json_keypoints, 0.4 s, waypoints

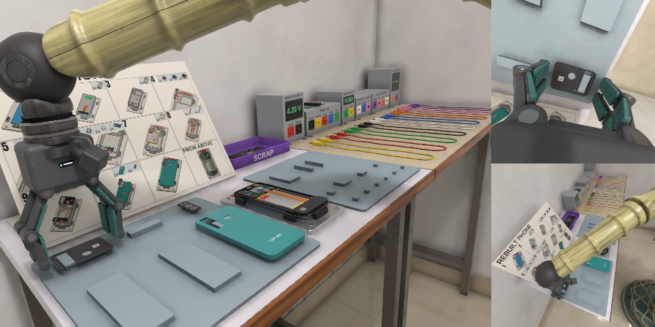R 844 178 914, 0 0 -100, 2 100 0, 86. Camera 370 319 1140, 67 -69 -29, -73 -68 -7
{"arm": {"points": [843.9, 178.5, 1033.9, 842.8, 125.2, 914.0, 845.3, 231.3, 913.7]}}

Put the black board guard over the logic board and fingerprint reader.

{"arm": {"points": [844.3, 177.3, 1024.1, 843.2, 124.1, 904.2, 845.7, 230.1, 903.9]}}
